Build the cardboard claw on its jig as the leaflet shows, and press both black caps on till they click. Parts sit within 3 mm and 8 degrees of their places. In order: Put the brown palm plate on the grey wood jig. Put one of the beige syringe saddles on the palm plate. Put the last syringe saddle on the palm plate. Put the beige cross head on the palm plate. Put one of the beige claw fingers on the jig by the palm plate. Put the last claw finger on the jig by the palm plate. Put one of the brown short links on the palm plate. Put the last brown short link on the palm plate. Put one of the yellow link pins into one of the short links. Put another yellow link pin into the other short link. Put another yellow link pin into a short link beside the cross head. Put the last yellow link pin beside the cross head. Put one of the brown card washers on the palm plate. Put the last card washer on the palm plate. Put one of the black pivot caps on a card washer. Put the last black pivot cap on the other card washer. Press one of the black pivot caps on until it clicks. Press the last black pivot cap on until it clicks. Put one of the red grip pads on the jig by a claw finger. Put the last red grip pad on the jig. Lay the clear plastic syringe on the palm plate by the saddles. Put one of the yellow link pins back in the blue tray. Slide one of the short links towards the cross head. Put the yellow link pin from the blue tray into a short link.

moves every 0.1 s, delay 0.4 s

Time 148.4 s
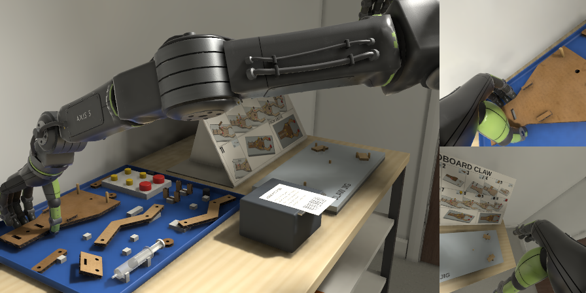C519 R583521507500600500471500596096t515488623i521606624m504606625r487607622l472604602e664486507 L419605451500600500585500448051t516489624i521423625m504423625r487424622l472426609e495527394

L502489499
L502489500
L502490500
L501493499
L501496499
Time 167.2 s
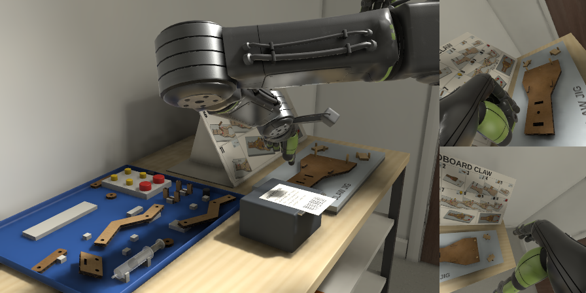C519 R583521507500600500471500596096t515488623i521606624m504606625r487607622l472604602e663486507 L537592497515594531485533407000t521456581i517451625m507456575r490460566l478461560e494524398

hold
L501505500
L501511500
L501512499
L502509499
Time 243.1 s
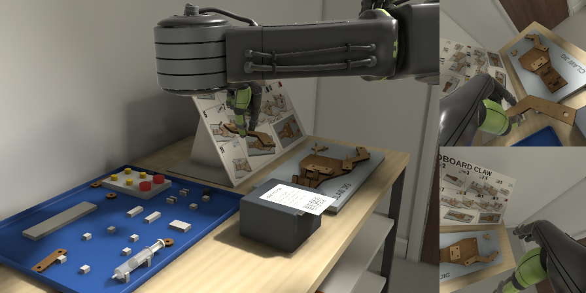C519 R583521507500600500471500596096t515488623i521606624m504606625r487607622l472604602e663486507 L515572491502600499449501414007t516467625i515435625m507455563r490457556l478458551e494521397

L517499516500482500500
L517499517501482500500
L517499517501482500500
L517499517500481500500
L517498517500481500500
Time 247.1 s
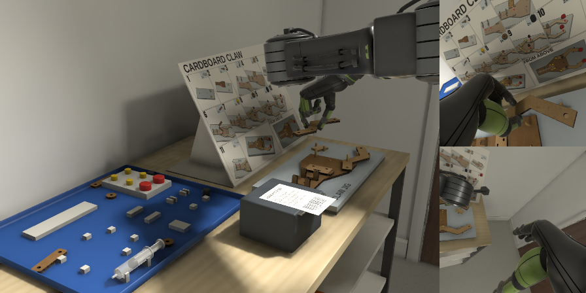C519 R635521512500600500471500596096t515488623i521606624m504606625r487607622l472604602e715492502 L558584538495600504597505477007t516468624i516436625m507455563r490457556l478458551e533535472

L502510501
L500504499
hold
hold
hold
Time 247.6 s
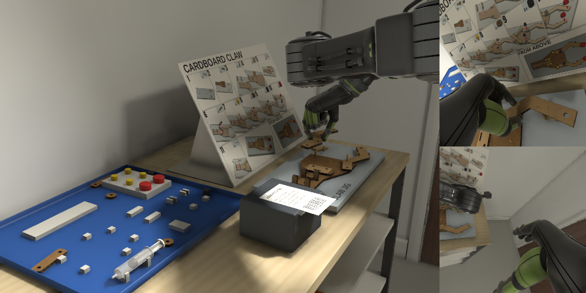C519 R635522512500600500471500596096t515488623i521606624m504606625r487607622l472604602e715492502 L562592541494600503599506490007t516468624i516436625m507455563r490457556l478458551e544536477

hold
R499498498 L499499498
R499498497 L498500498
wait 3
L499500499501501499500
L498501499501502498500
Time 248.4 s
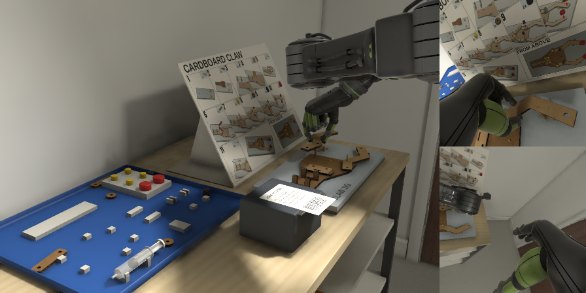C519 R635521512500600500471500596096t515488623i521606624m504606625r487607622l472604602e715492502 L562593541494600503599506490007t516468624i516436625m507455563r490457556l478458551e544537476

L498503499
L499504499
L500506499
L500507499
hold
L499501498
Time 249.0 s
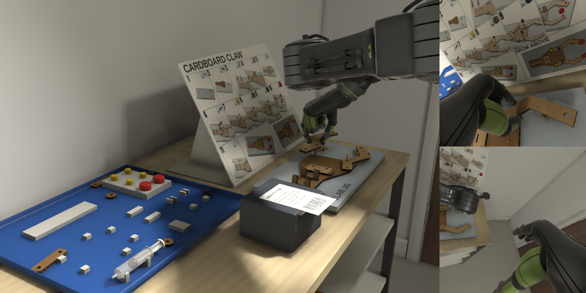C519 R635521512500600500471500596096t515488623i521606624m504606625r487607622l472604602e715492502 L561594541496600504599504489007t516468624i516436625m507455563r490457556l478458551e542538476

hold
hold
L500499499
L500500499500499500500
L500502499
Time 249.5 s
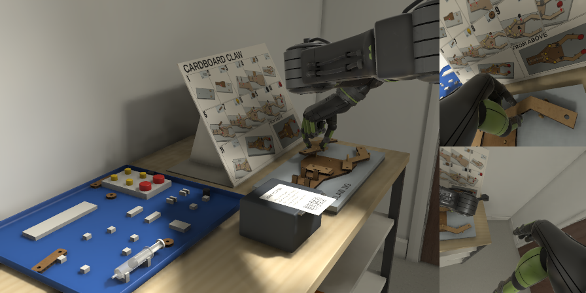C519 R635521512500600500471500596096t515488623i521606624m504606625r487607622l472604602e715492502 L561597541496600504599505488007t516468624i516436625m507455563r490457556l478458551e543539475

L500503499
L500503499
L499503499
L499503499
L500502499
hold
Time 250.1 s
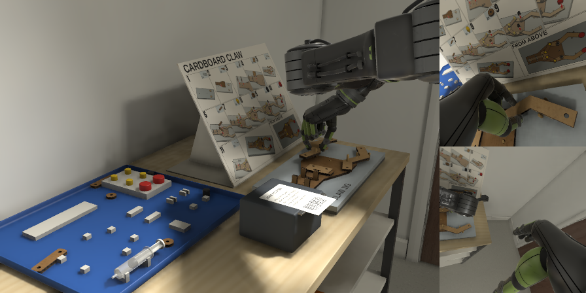C519 R635521512500600500471500596096t515488623i521606624m504606625r487607622l472604602e715492502 L561598541496600504599505489007t516468624i516436625m507455563r490457556l478458551e543540476

hold
hold
Lt500494499i500506499
Lt499500500i500501500
Lt500502500i500498500
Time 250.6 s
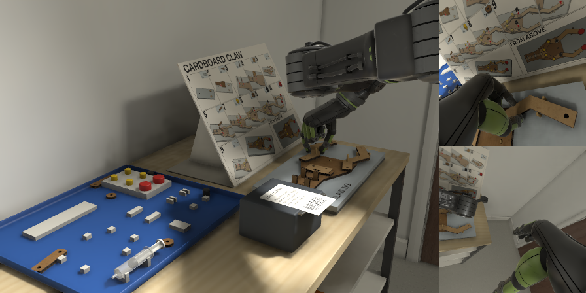C519 R635521512500600500471500596096t515488623i521606624m504606625r487607622l472604602e715492502 L561600541496600504599505489007t516468624i516436625m507455563r490457556l478458551e544541475

Lt500504500i500496500
Lt500504500i500495500
Lt500506500i500497500m500500501r500500501l500500501
Lm500501505r500502504l501502503
Lm500501506r500501503l500501503
Lm500500506r500502506l501502505
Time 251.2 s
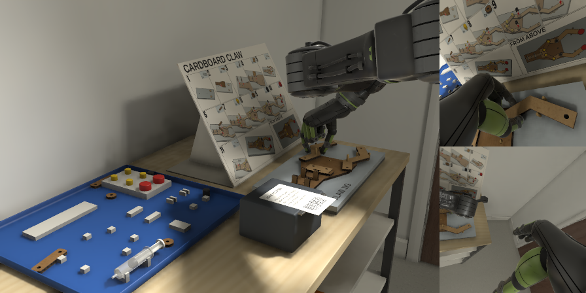C519 R635521512500600500471500596096t515488623i521606624m504606625r487607622l472604602e715492502 L561600541496600504599505489011t515470625i515433625m507455563r490457556l478458551e544541475

Lm499500506l500501503
L499498498m499500505r500500504l500500503
L499496498m500500502r500500502l500500502
L499493499m500500502r500500502
L500489499l500500501
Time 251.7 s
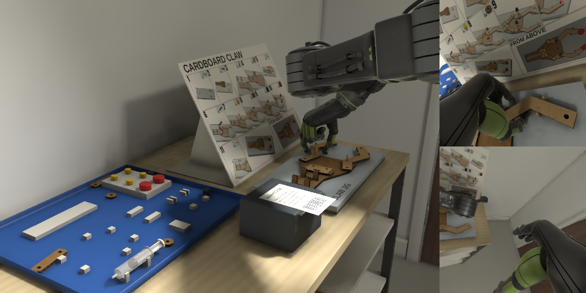C519 R635521512500600500471500596096t515488623i521606624m504606625r487607622l472604602e715492502 L561600541496600504599505489018t515476625i515430625m507456569r490459560l478460555e544541475

L500481499r500500502l500500501
L499471499
L499474499
L499487499e499491502
hold
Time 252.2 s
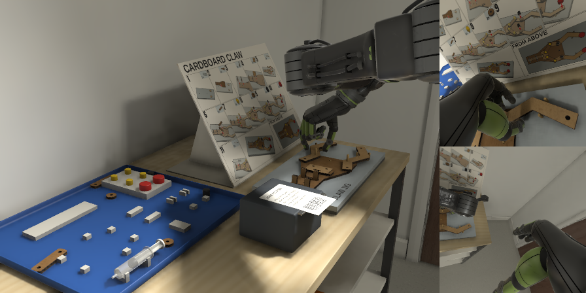C519 R635521512500600500471500596096t515488623i521606624m504606625r487607622l472604602e715492502 L561597541496600504599505489018t515476625i515430625m506456574r490460565l478461558e543540475

hold
hold
Lt504498500i499496501m500500501
Lt528486498i500479500m499498517r500501506l501501502
Lt547466485i501452490m498473545r498494531l500502514
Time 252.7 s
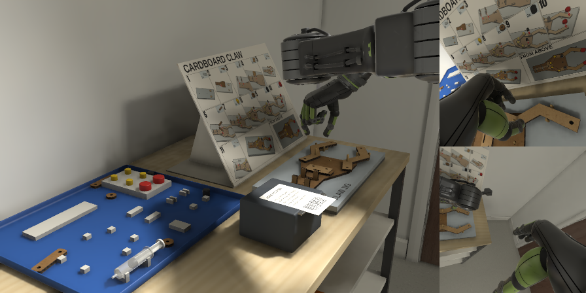C519 R635521512500600500471500596096t515488623i521606624m504606625r487607622l472604602e715492502 L561588541496600504599504489018t515476625i515430625m506456574r490460566l478461559e541535476

Lt546448469i508442479m497421544r495454553l493479540
L500499499t520440457i511451473m499401514r488404529l483435537
Lt495451462i509474481m500420481r492408501l480422512
Lt485471478i505489490m501463477r500442477l485441486
Lt491491493i500501501m501490491
Lt496506506i494523519m500520514r502503502l498495495
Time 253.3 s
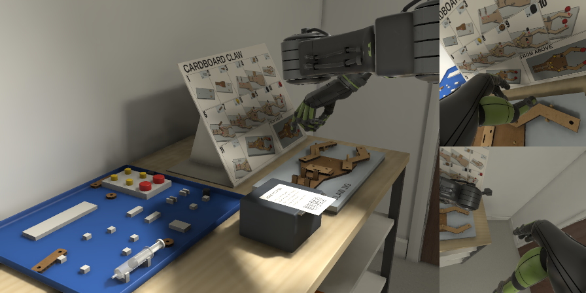C519 R635521512500600500471500596096t515488623i521606624m504606625r487607622l472604602e715492502 L561588541496600504599504489025t563445612i517384617m504427621r488452602l479461578e542535476

Lt495521513i491555530m499569520r503548521l503520513
Lt485534512i492582521m501599488r506591502l513561511
Lt473543502i497570507m502580458r507588462l518574483
Lt471539494i501540497m503537457r505551451l514555461
Lt480523495i502515496r502513468
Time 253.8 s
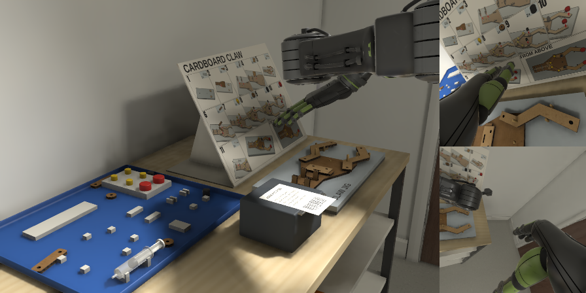C519 R635521512500600500471500596096t515488623i521606624m504606625r487607622l472604602e715492502 L561588541496600504599504489025t558399576i524364605m504353609r482358601l458381588e542535476

Lt489512498m500502493l503503485
Lt497502498i500502499m500500495r500500494l501501494
L496499494t498502498m500500496r500499495l501500495
L489499487
L481499479l500499498
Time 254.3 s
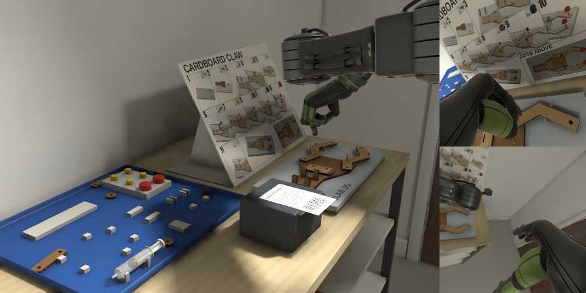C519 R635521512500600500471500596096t515488623i521606624m504606625r487607622l472604602e715492502 L561588541496600504599504489000t526452583i517450625m506456580r490460573l477461567e542535476

L474499471e467494482
L470500465e462488477
L467500462e461482474
L465500461e462487469
L465499460499500499500e464494464
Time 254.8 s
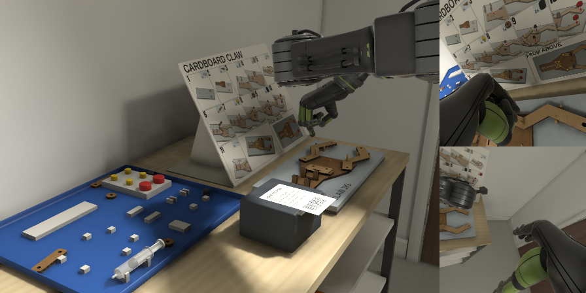C519 R635521512500600500471500596096t515488623i521606624m504606625r487607622l472604602e715492502 L557588536496600504599505489000t521455581i517452624m506457575r490460566l478462560e535536473

L465500461e467494462
R500499499 L465500461
L464499463500502501500
L462500465500505502500
L459500469501508504500
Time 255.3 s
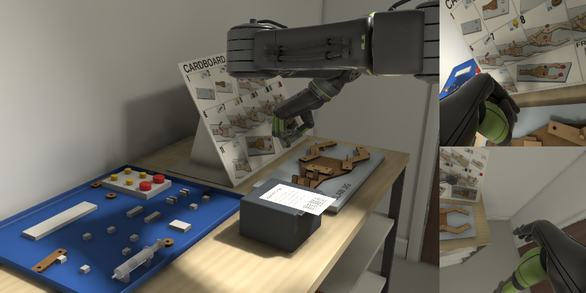C519 R635521512500600500471500596096t515488623i521606624m504606625r487607622l472604602e715492501 L538589516496600505599504489000t521455581i517452624m506457575r490460566l478461559e514529457

L456499476502510505500
L453499484502511505500
L451499492502512505500
L450499501503512505500
L451500509503512505500
